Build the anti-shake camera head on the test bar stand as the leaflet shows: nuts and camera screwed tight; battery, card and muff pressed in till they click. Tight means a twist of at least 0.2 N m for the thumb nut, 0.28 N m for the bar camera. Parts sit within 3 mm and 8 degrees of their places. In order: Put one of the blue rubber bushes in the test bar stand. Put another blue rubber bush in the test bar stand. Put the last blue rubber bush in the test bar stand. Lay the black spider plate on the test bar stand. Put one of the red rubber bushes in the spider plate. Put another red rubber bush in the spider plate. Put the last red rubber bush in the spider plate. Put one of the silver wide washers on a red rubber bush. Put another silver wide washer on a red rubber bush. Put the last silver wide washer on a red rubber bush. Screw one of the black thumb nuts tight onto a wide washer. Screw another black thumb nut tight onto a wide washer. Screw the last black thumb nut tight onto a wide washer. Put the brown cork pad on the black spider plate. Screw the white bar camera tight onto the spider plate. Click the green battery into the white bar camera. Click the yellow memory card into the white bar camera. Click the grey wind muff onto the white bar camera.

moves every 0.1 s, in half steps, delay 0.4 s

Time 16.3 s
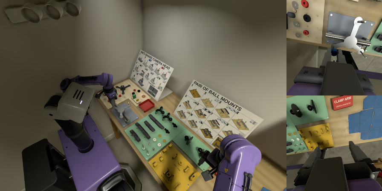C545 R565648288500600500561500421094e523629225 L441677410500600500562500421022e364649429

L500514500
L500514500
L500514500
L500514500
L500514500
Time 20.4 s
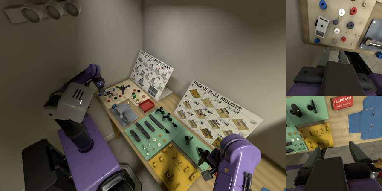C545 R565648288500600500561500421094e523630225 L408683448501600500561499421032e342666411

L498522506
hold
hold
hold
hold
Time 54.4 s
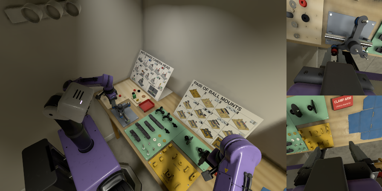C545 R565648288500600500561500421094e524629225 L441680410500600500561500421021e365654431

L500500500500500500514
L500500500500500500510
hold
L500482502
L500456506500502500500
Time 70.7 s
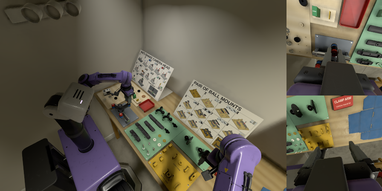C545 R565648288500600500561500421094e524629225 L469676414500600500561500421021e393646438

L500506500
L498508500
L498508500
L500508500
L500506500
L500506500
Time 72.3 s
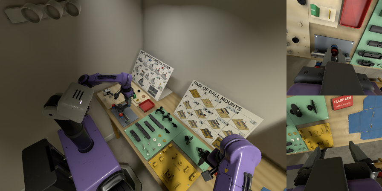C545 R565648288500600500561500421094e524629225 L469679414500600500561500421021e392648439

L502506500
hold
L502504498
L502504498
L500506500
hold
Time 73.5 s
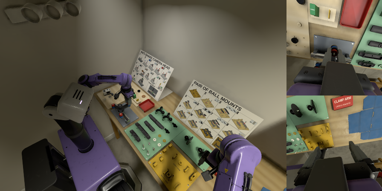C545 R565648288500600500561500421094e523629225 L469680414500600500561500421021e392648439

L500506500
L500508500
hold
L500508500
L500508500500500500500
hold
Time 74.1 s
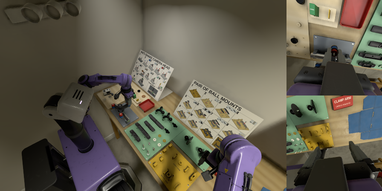C545 R565648288500600500561500421094e523629225 L469681414500600500561500421021e392649439

L500500502
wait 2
L500500500
hold
L500500500500500500514
L500500500500500500510
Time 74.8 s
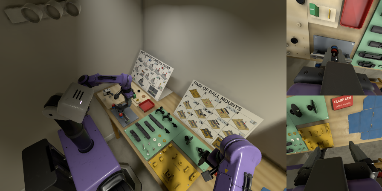C545 R565648288500600500561500421094e524629225 L469681414500600500561500421021e392649439

hold
hold
L500486502
L498460504
L485448523
L461462554
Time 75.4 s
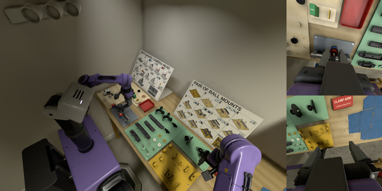C545 R565648288500600500561500421094e524629225 L469681414500600500561500421031e392649439

L440494583498500500503
L429524599e420538488
L429544603e419544484
L429554601e425542480
L431556599e429534477
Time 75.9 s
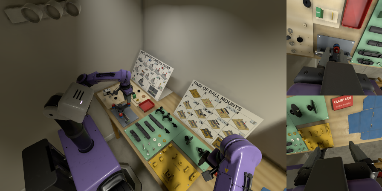C545 R565648288500600500561500421094e524629225 L467674418500600501561500421031e389646438

L429556599e435528475
L429556599
L429556601
L438556587
L455554566
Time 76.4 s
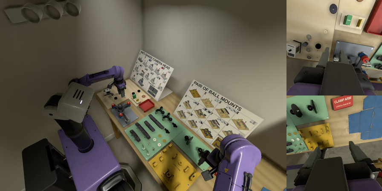C545 R565648288500600500561500421094e524629225 L452682439501600499561499421034e372654434

L474542539
L489526518
L496510506
L498502500502500500500
hold
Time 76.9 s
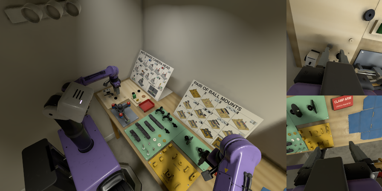C545 R565648288500600500561500421094e524629225 L438696460500600499561499421034e361658429

hold
hold
L502500500
hold
hold
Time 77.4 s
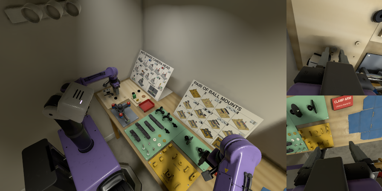C545 R565648288500600500561500421094e524629225 L437698461500600500561500421034e361658429

hold
L500512500
L500524500
L498526498
L498520500
L500510500
hold
L500502500
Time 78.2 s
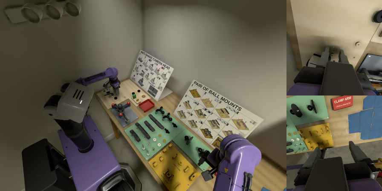C545 R565648288500600500561500421094e524629225 L437700461500600500561500421034e360659429

hold
hold
L500502500500500500485
hold
hold
hold
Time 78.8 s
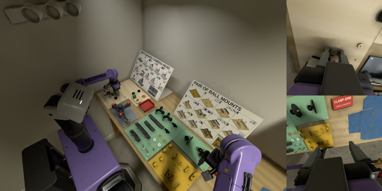C545 R565648288500600500561500421094e524629225 L437702461500600500561500421034e360659428

hold
L500502500500500500496
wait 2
L500476498
L500452492
L504432464
L507428432
L508434406
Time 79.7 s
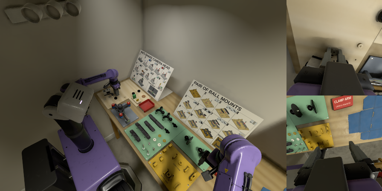C545 R565648288500600500561500421094e524629225 L437701461500600500561500421023e360659428

L509438394
L507444390
L509444388
L509444388
L509446388
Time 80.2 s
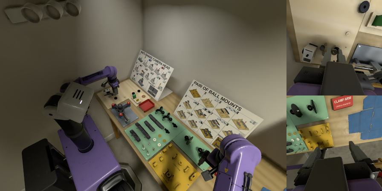C545 R565648288500600500561500421094e524629225 L438687447500600501561500421023e360657428

L509452386
L509462388
L506484408
L505504434
L502512464
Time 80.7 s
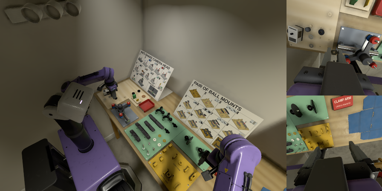C545 R565648288500600500561500421094e524629225 L440676426500600501561501421023e362655429

hold
hold
hold
hold
L500502500
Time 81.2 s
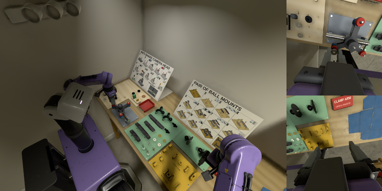C545 R565648288500600500561500421094e524629225 L441674410500600500561500421023e367652432

L500508500
L500512500
L500514500
L500514500
L500514498
L500514500
hold
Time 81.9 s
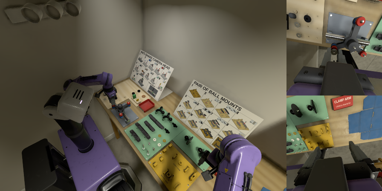C545 R565648288500600500561500421094e524629225 L441676410500600500561500421023e366653431

hold
hold
L500500500500500500515
L500500500500500500510
hold
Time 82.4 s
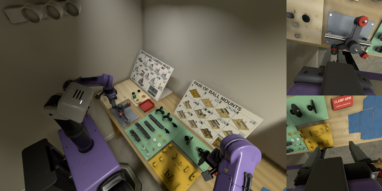C545 R565648288500600500561500421094e524629225 L441678410500600500561500421023e365654431

hold
L498496500
L494478506
L485462517
L466472542
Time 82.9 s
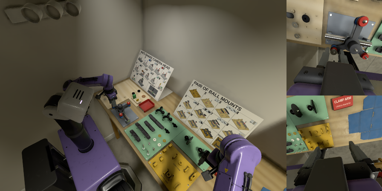C545 R565648288500600500561500421094e524629225 L441678410500600500561500421033e365654431

L445498570
L432530585
L428550589e421538442
L430560587e425534438
L430564587e439532439
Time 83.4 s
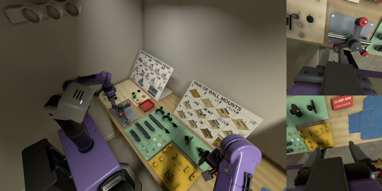C545 R565648288500600500561500421094e524629225 L439674413500600500561500421033e364653430

L430564587
L432562583
L447560566
L466554542
L483536521
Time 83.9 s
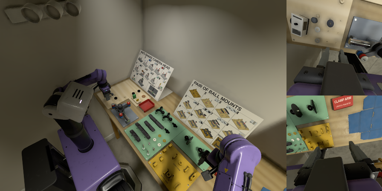C545 R565648288500600500561500421094e524629225 L424683431501600499561499421033e348662418

L494518508
hold
hold
hold
hold
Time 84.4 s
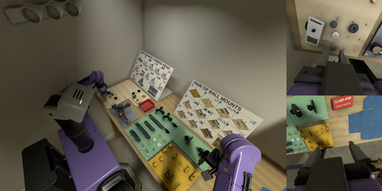C545 R565648288500600500561500421094e524629225 L414695444500600500561500421033e342669411

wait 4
L500512502
L498524502
L498528500
L498522500
hold
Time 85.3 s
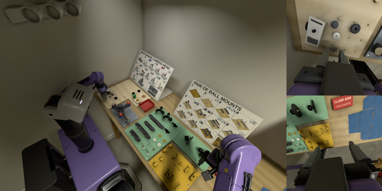C545 R565648288500600500561500421094e524629225 L414696444500600500561500421033e342669411

L500504500
hold
hold
L500500500500498500487
hold
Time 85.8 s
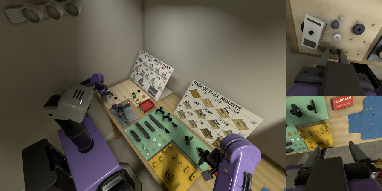C545 R565648288500600500561500421094e524629225 L413700444500600500561500421033e341670409

hold
hold
L500500500500500500496
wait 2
L506472492
L515446481
L536426456
L553426432
L568428415
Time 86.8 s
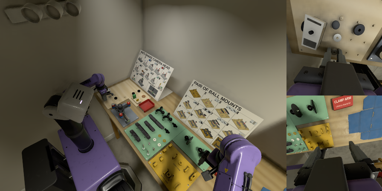C545 R565648288500600500561500421094e524629225 L413700444500600500562500421023e341670409

L572430407
L574432407
L574434405
L579442404
L581454400
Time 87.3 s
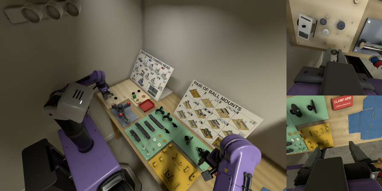C545 R565648288500600500561500421094e524629225 L423685432500600501562501421023e348661419

L583468396
L585482392
L585492392
L583500396
L566514415
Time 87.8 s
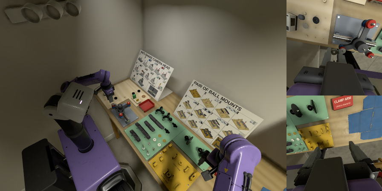C545 R565648288500600500561500421094e524629225 L438673414500600501562501421023e364654430

L547524440e576496510
L526524467
hold
hold
hold
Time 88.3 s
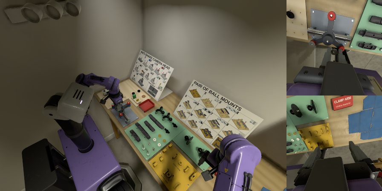C545 R565648288500600500561500421094e523629225 L455672392499600501562501421023e391644438

hold
L500502500
L500506502
L498512500
L498514500
L498514500
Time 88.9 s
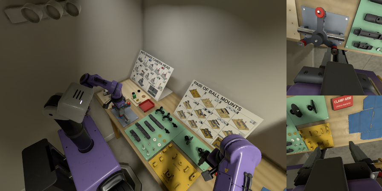C545 R565648288500600500561500421094e524629225 L458675388500600500562500421023e396645438

L500514500
L500514500
L500510500
hold
hold
